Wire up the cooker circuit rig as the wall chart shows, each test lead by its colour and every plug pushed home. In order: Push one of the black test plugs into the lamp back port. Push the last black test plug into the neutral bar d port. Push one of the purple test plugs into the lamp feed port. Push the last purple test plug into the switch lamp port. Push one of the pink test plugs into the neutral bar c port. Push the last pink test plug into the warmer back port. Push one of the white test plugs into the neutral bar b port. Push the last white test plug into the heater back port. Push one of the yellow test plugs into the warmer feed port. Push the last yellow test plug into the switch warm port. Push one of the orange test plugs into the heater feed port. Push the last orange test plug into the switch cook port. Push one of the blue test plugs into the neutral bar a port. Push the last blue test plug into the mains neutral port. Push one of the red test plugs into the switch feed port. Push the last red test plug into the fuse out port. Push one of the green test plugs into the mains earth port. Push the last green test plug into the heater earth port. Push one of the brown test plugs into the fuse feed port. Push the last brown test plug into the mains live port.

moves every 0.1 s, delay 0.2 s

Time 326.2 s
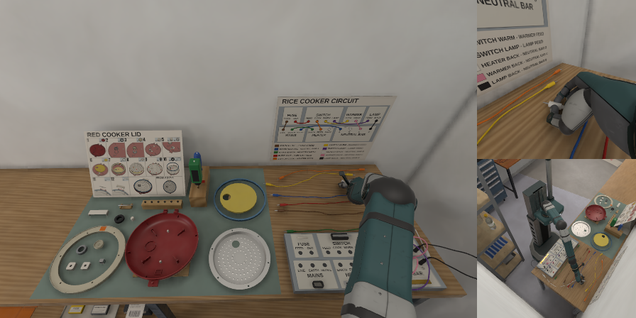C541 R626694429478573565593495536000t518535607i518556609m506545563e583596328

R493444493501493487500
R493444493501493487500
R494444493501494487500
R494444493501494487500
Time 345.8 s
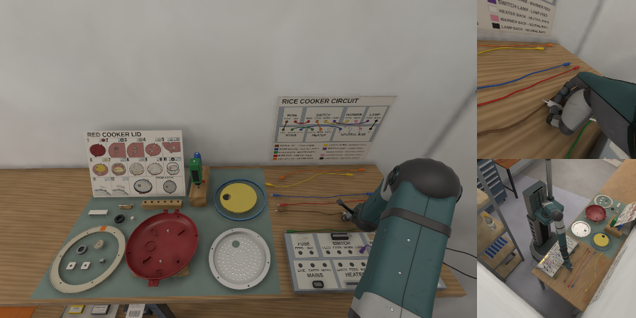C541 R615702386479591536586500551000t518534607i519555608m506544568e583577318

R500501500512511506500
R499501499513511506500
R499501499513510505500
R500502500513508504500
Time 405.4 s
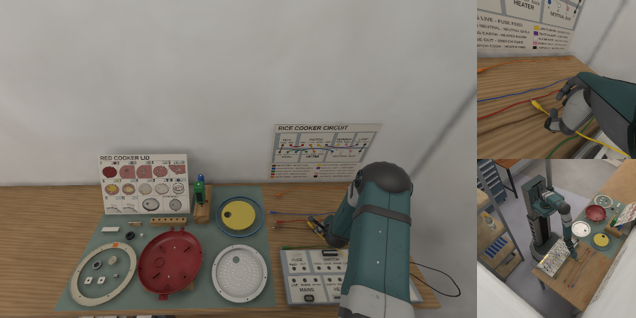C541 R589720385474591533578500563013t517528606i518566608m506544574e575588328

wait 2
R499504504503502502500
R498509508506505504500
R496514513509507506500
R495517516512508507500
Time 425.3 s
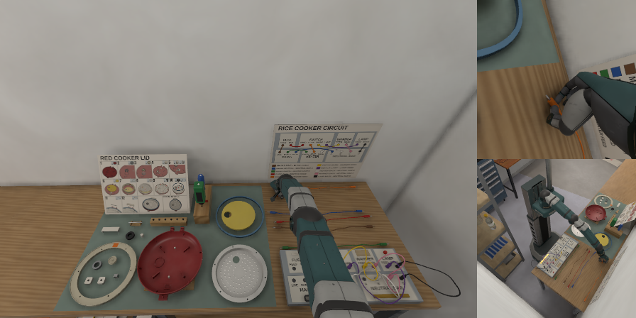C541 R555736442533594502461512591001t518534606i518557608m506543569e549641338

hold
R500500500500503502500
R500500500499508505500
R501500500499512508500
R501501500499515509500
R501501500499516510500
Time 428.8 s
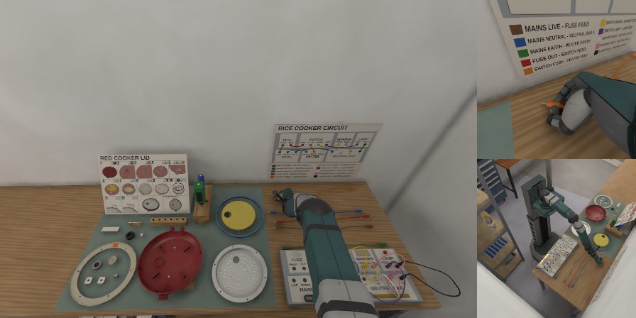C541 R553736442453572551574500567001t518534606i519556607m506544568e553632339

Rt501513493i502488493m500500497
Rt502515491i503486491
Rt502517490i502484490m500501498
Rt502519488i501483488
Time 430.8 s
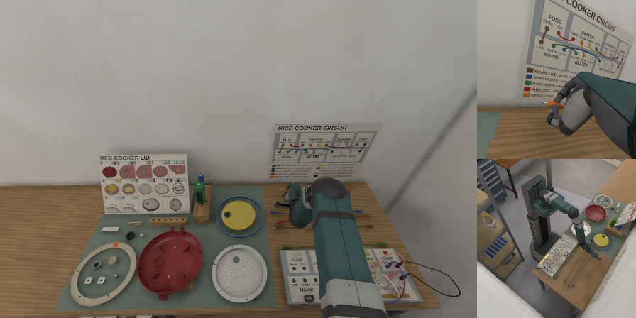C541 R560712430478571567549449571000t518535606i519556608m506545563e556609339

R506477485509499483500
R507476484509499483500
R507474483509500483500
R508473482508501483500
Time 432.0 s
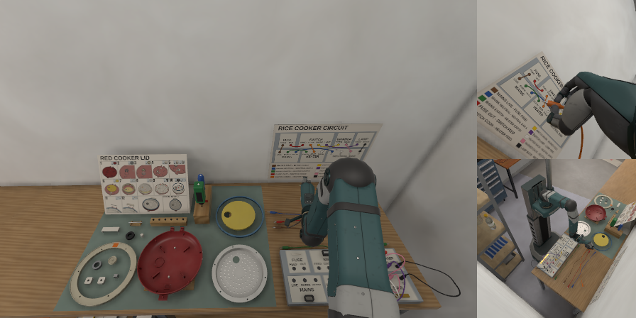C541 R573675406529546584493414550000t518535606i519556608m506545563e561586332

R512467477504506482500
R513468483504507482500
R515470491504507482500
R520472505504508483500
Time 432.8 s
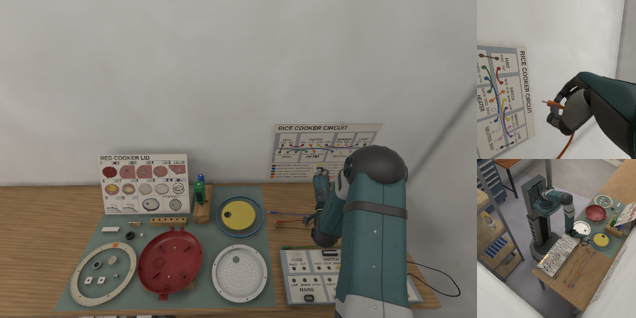C541 R587648399561514578459422546000t518535606i519556608m506545563e564574324

R514486515502505491500
R507492508501503495500
hold
R500500500
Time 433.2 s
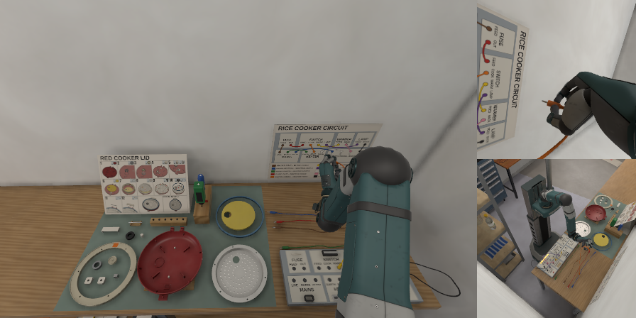C541 R595640407569500572450428548000t518535606i519556608m506545563e566575324

hold
hold
hold
hold
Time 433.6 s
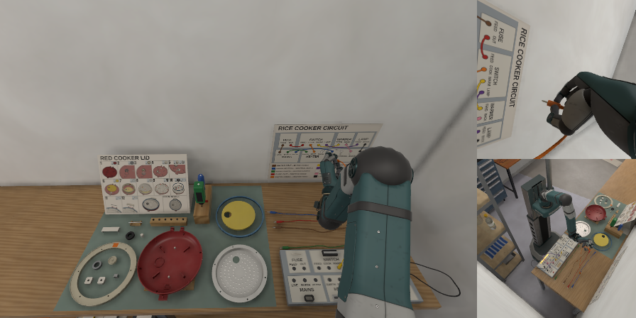C541 R595640407570499572450428548000t518535606i519556608m506545563e566575324

R500496500e500495500
R500490500e500489500
R500486500e500485500
R500489499e500488500
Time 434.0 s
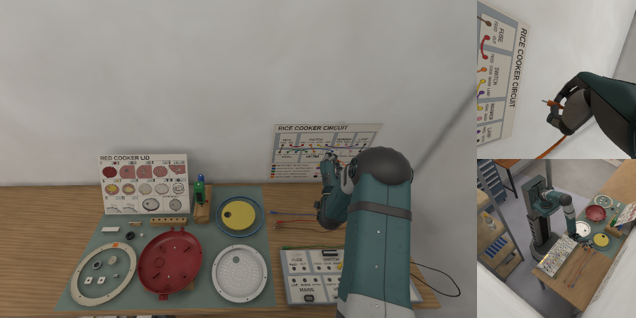C541 R595640407570500572450428548000t518535606i519556608m506545563e566574324

R500495500
hold
hold
hold
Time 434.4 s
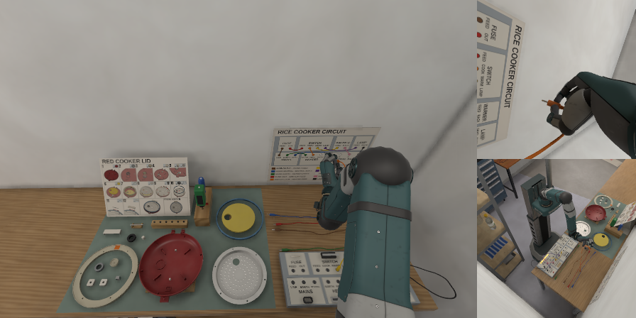C541 R595641407570500572450428548000t518535606i519556608m506545563e566575324

hold
Rt502518489
Rt502514492i504485489m500500499
R502500498t501510495i503488492m500501498
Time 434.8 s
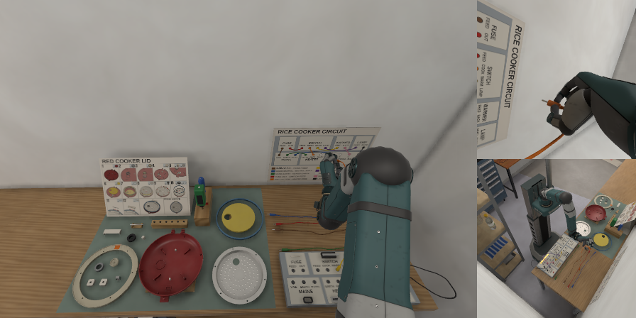C541 R595640407570499572450428548000t518535606i519556608m506545563e566575324

R511504491498503500500t500508496i502490493
R521508484497505500500m500501500
R532512476496508500500m500499501
R539515471495510500500
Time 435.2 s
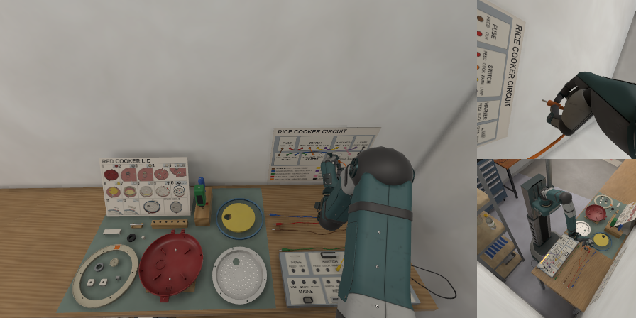C541 R598641405571501570451429551001t518535606i519556608m506546561e568575323

R542515468495510500500
R543516467494511500500t501509496
R541519465493511501500
R536522463492510502500t501511495i503488492
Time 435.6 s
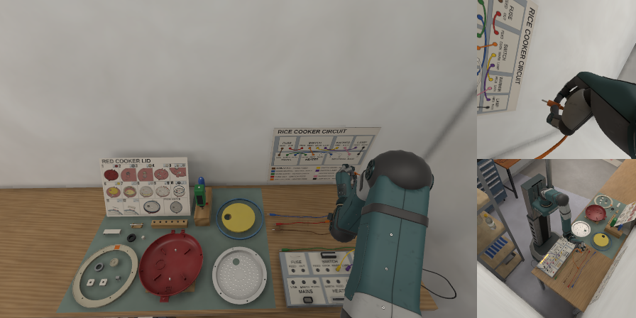C541 R613648392580505560458433561000t518535606i519556608m506545562e577575320

R528527462490509503500t501510495i502489493
R519531460488508504500t501512494i503487491
R506536460486506506500t501510495i502489493
R496538462484504508500
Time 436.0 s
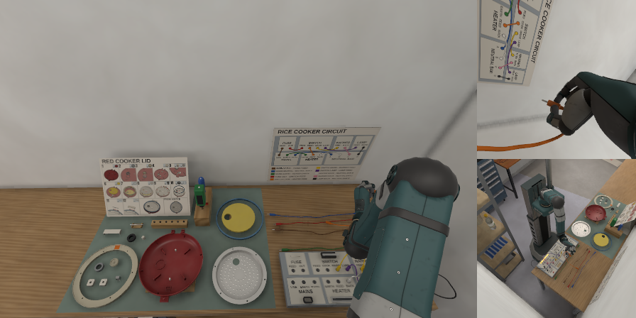C541 R626658377587515547469441574001t518535607i521556608m506545562e585577317

R489539463484503509500t502512494i502488492
R486538464484502509500t502514492i503486490
R483538465483501508500t502513493i503487491
R480537467483500506500t502514492i503486490
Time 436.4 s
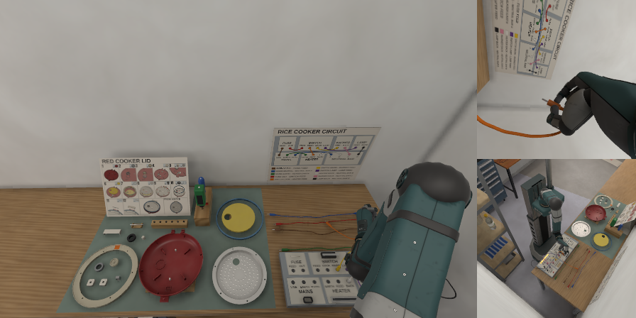C541 R624675361586534538479456587000t518535606i519555608m506545562e588578316

R475535468482498504500t502516491i503484489
R471533469482496502500t502518490i504483487
R469531472482494499500t503520488i505481485
R469532475483492498500t502518490i504483487
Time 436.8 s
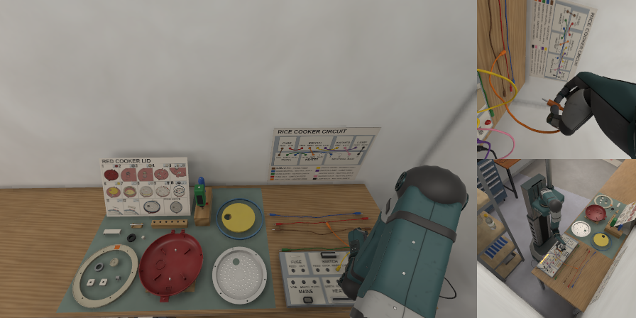C541 R614691347583548529480477595000t518535606i519555608m506545562e588582319

R475534480487493498500t502515492i504485490
R482537484492496499500t501511495i502489493m500501499
R490537490496498500500t501509496i502491494
R494535494m500501500
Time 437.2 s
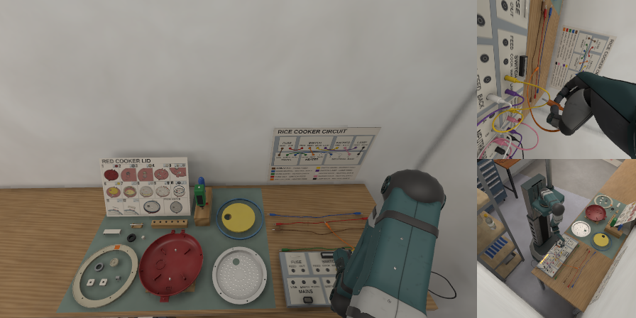C541 R603705337582551526471498596000t518535606i519555608m506545562e588595325

R497527496t501510495i500490493m500500501
R498518497t501509496
R499509499
Ri502491494
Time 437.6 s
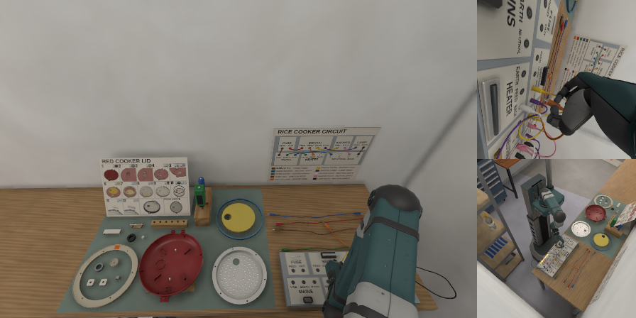C541 R600718334581552526470500595001t518535606i519555608m506546562e589608328

hold
hold
hold
hold
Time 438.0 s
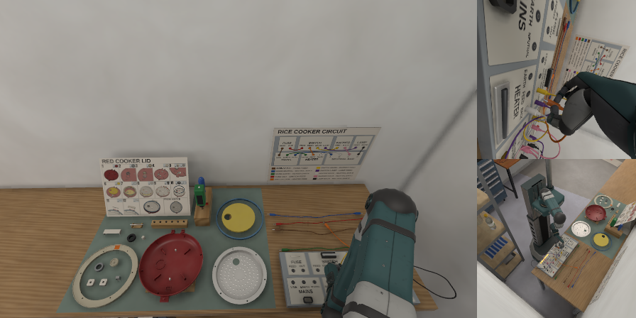C541 R600719334581552526469500595001t518535607i520555608m506546562e589609328

R499505500501499497500
R499511500502497493500
R499514499503497491500
R499514499503497491500
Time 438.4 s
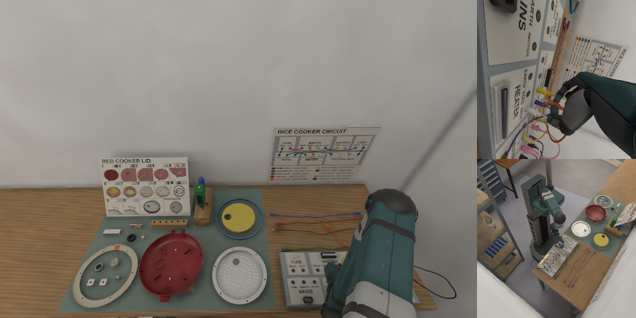C541 R600720334582550528468500595001t518535607i520555608m506546562e589614329

R499511500503498494500
R499507500502499496500
R499504500
R499503500
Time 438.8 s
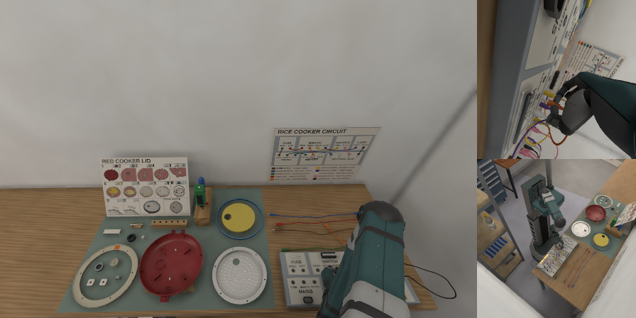C541 R600725334586540532465499594001t518535607i520555608m506546562e588624329

R499502500
R499502499
hold
R499501498
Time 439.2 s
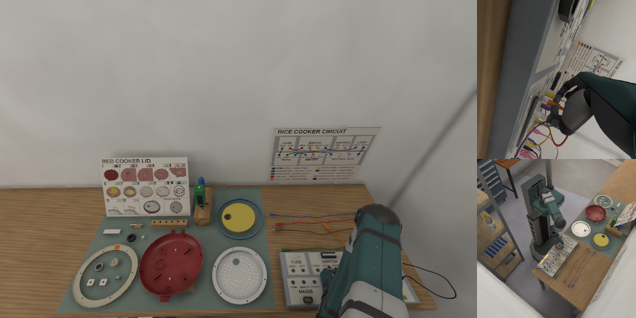C541 R600726334586538533465500594001t518535607i520555608m506546562e588625329

R498501498
R498501498
R498501498499500500500t502511494i501488492
R498501497t503513493i502486490
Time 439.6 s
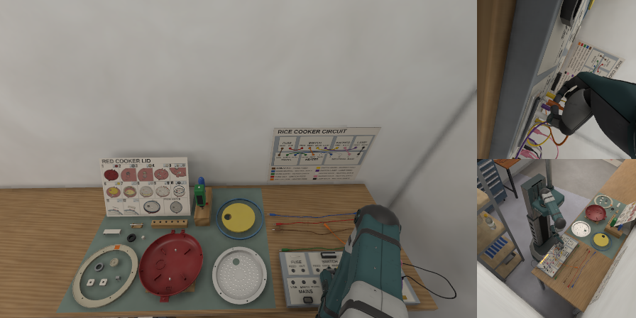C541 R599727334586538533465499594001t517535607i520556608m506546562e588626329

R499502498t503515492i502485489
R500503500500500500500t503517490i503483488
R501503501t503519488i504482486
R501502501t503520488
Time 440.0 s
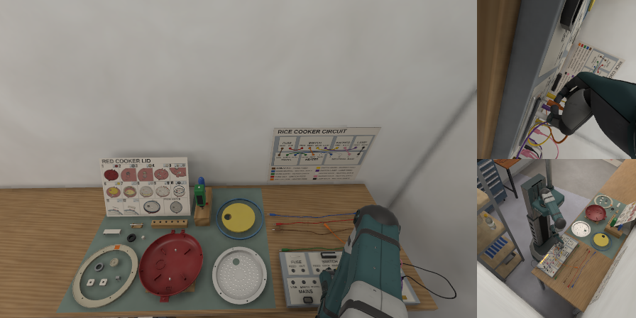C541 R599727333586538533464500593000t518535606i519555608m506546562e588627329

Ri504481485
hold
hold
hold
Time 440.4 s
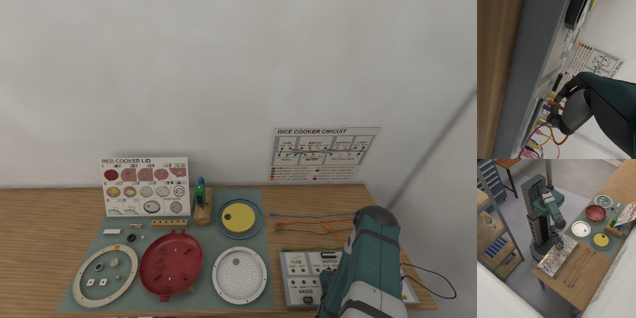C541 R599728333586539533465500593000t518535606i519556608m506546562e588627329

hold
R501501501499501502500
R502502501498502505500
R501502500497503508500t503517490i504482487
R500501500497503510500t503519488i504481485
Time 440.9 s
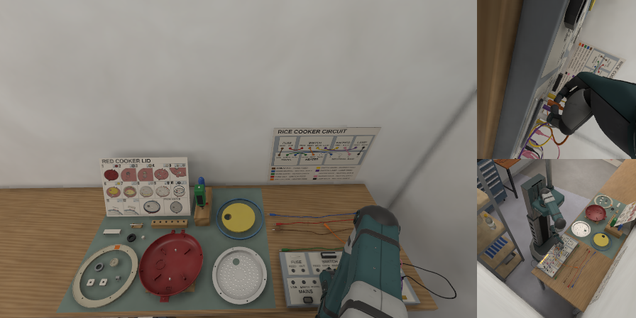C541 R599728334586541532465500594000t518535606i519556608m506546562e588625329

R500500500496504511500
R499499499496504512500
R499499499496505512500
R499500499497504511500
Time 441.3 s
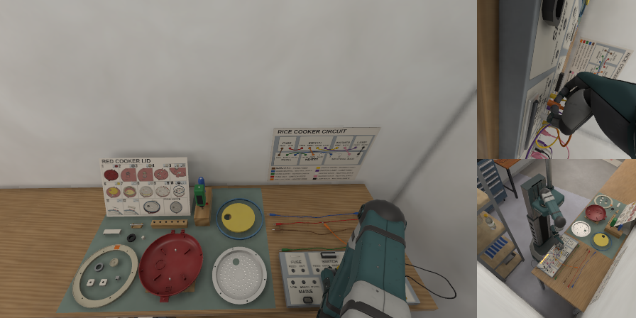C541 R599729333580554526470500595000t518535606i519556608m506546562e589617328

R498502498498503507500
R497505497
R497508497499500501500
R498509498
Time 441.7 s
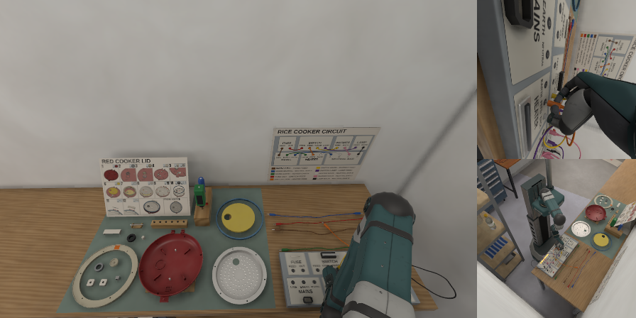C541 R599729333574564520475499597000t517535607i519556608m506546562e589613328

R499509498
R499507498
Rt504520487i505481486
R499504499
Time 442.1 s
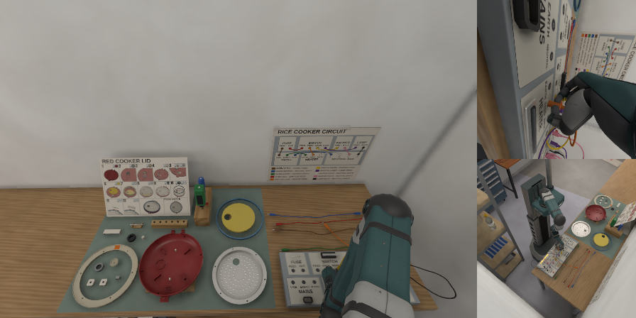C541 R599731333574564520475499597000t516536606i518556608m506546562e589615328

R499502499
R499500499
R500499499
R500499499
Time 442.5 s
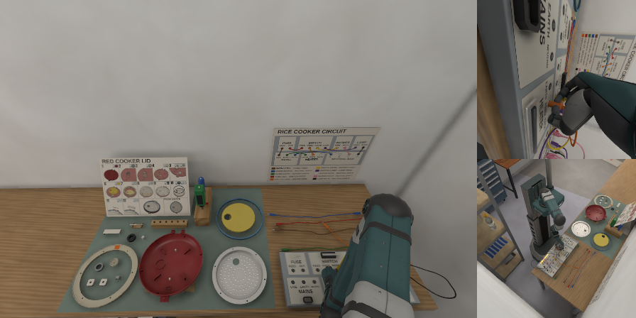C541 R599731333574564519475500597000t516536606i518556609m506546562e589614328

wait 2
Rt502511494i502489493
Rt499500500i500499500
R500500499t500498500i500502500
Rt500495500i500504500
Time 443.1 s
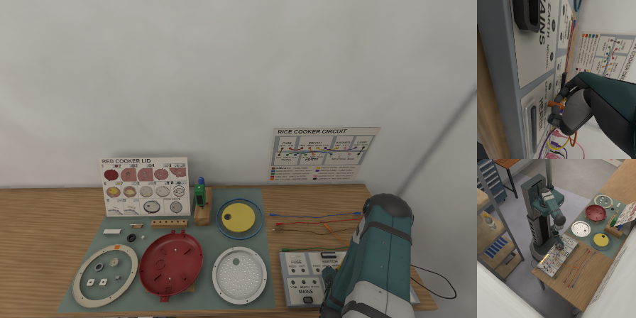C541 R599731333574564519475500597000t516536606i518556609m506546562e589614328

Rt500492499i499511499m500499503
R499499500t501492502i499510499m500498507
R492495498500498500500t501496500i499506499m500498507
R486489497500496500500i500501499m500499507
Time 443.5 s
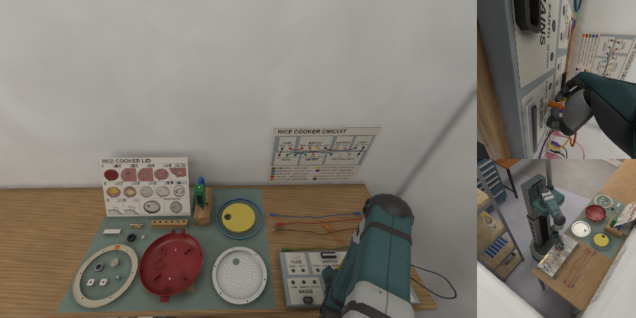C541 R599731333574564519475500597012t516528606i518566608m506544565e589614328

R488479501t501501499i500499500m500500505
R494469507500497500500m500500504
R502462512i500499500
R508460515500500500500
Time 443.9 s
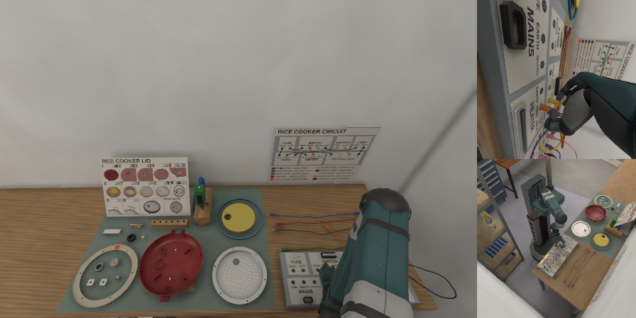C541 R595723334573564523471500596013t517527606i517567608m506543573e586606329

R511458517
R511458518501502502500
R511462519502505506500
R510467518503507510500
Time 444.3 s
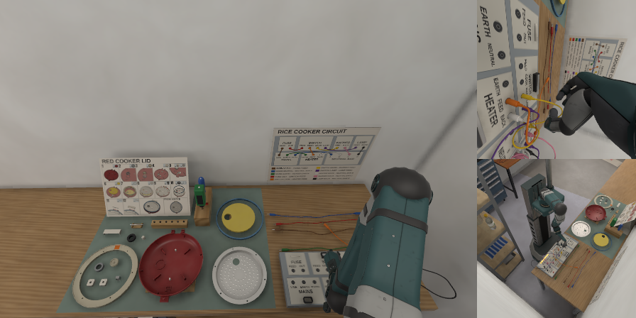C541 R598706340573565522471499596012t517528606i517566608m506543574e582583323

R508480515504509513500
R506492511505511515500
R505499509506511515500
R504500508505511515500
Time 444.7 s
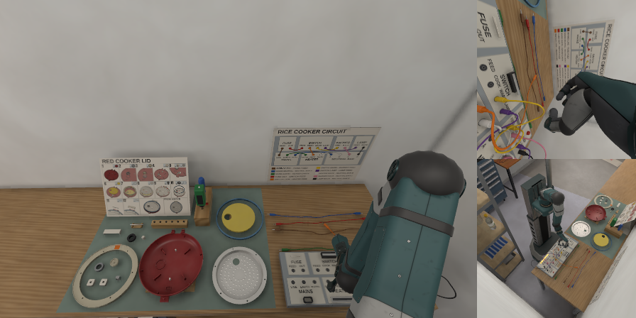C541 R601697347563576518485490598012t517528606i517566608m506543574e579569315

R503500508505511515500
R503500508505511515500
R503501507505512514500
R503501507505512514500
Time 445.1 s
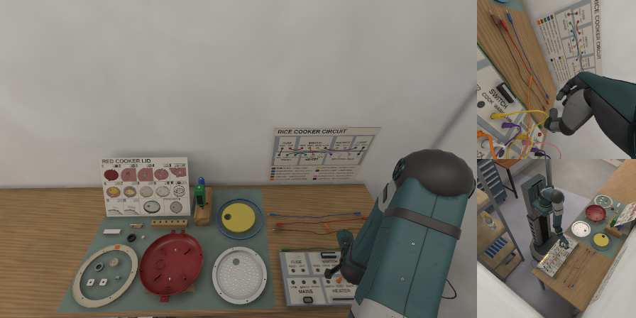C541 R602697350548587514504481598012t517528606i517566608m506543574e579567313

R503501507505512514500
R503501507505512514500
R504501507505512514500
R504501507505512514500
